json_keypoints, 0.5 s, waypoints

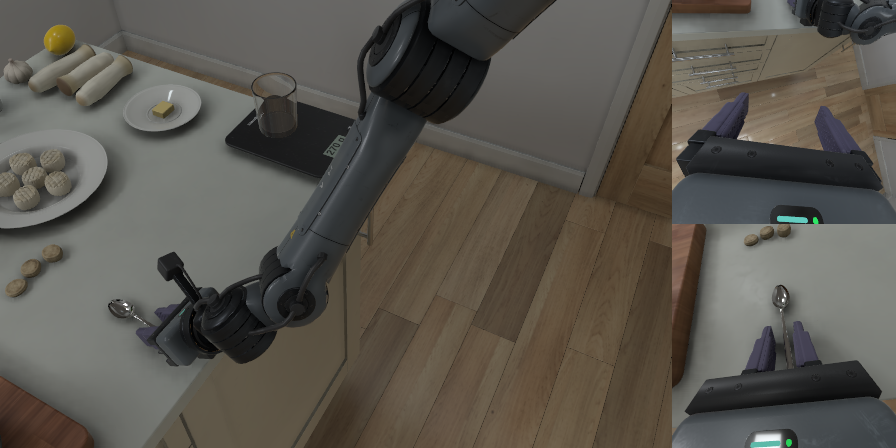R 535 -363 919, 65 -45 -61, -57 -82 -1, 28. L 371 14 1124, 13 -60 -79, -83 -50 24, 94. Base. Camera 308 141 1650, -4 -68 -73, -100 8 -2
{"right": {"points": [457.5, -308.7, 992.1, 549.1, -343.1, 918.7, 521.7, -382.2, 918.3]}, "left": {"points": [354.8, 86.4, 1218.6, 323.3, -14.4, 1137.9, 418.1, 42.5, 1110.4]}, "base": [0.0, 0.0, 0.000]}

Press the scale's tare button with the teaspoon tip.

{"right": {"points": [458.0, -310.1, 990.2, 541.7, -355.7, 916.6, 530.2, -372.1, 916.5]}, "left": {"points": [355.0, 86.4, 1218.6, 323.5, -14.4, 1137.9, 418.3, 42.5, 1110.3]}, "base": [0.1, -0.1, 0.000]}
